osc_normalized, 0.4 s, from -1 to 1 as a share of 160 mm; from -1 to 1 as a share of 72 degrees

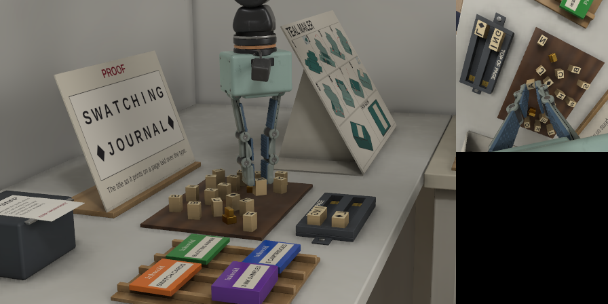R 486 149 66, 0 0 -100, 66 75 0, 17. Camera -37 1144 377, 49 -84 -24, -87 -49 -3

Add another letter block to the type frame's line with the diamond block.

[-0.159, 0.018, 0.086, 0.001, 0.001, 0.333, 0.84]
